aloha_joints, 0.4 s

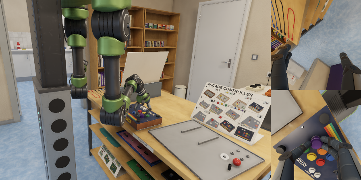R joints -41 -2 111 -37 -95 -113, 408 -18 881, 0 3 -100, -84 55 2, 25, tips 0 -21 145, 12 21 146, -12 21 147. L joints 69 -9 126 -30 -114 -46, 165 595 941, 16 53 -83, -85 -36 -39, 126, tips 0 75 145, 12 -74 147, -12 -74 147. Torso joints 665. Base. Camera -236 -837 1366, 55 78 -29, 82 -57 4
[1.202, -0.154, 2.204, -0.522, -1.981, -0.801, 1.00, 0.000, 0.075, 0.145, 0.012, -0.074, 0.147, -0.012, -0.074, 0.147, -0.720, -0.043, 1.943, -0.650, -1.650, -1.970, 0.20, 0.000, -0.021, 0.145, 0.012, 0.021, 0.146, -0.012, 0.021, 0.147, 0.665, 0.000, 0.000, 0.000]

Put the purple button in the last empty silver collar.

[1.202, -0.154, 2.204, -0.522, -1.981, -0.801, 1.00, 0.000, 0.075, 0.145, 0.012, -0.074, 0.147, -0.012, -0.074, 0.147, -0.717, -0.053, 1.946, -0.644, -1.635, -1.961, 0.08, 0.000, -0.012, 0.142, 0.012, 0.013, 0.144, -0.012, 0.011, 0.144, 0.665, 0.000, 0.000, 0.000]
